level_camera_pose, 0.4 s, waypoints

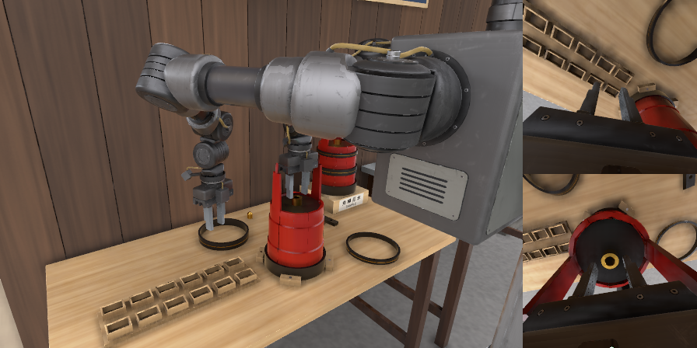R 107 384 890, 0 100 0, 84 0 55, 46. L -132 449 818, 0 100 0, 60 0 80, 34. Base. Camera 631, 0 35 94, 100 0 0
R527596473500600500584500555046 L467612455500600500560500580034 B500500500

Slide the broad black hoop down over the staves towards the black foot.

R529569473500600500583501555046 L467612455501600500561500579034
